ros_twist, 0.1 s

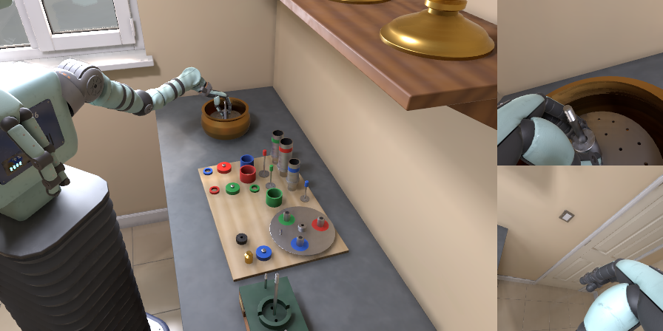R 496 -260 671, 0 0 -100, 100 0 0, 81, tips 13 -10 103, 18 89 104, 3 90 105. L 158 805 89, 38 -20 -90, -49 -87 -1, 16, tips 14 -24 104, 20 -52 106, 5 -54 104. Base. Camera 841 -446 920, -33 71 -62, 91 42 0

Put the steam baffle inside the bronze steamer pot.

right_twist: {linear: {x: 0.000, y: 0.000, z: 0.000}, angular: {x: 0.00, y: 0.00, z: 0.00}}
right_gripper: {position: 0.081}
right_thumb: {thumb_x: 0.000, thumb_y: 0.000, thumb_z: 0.000}
right_index: {index_x: 0.000, index_y: 0.000, index_z: 0.000}
right_middle: {middle_x: 0.000, middle_y: 0.000, middle_z: 0.000}
left_twist: {linear: {x: -0.003, y: -0.002, z: -0.037}, angular: {x: 0.00, y: 0.00, z: 0.00}}
left_gripper: {position: 0.001}
left_thumb: {thumb_x: -0.001, thumb_y: 0.020, thumb_z: 0.005}
left_index: {index_x: 0.000, index_y: 0.000, index_z: 0.000}
left_middle: {middle_x: -0.004, middle_y: -0.016, middle_z: 0.011}
cmd_vel: {linear: {x: 0.000, y: 0.000}, angular: {z: 0.00}}
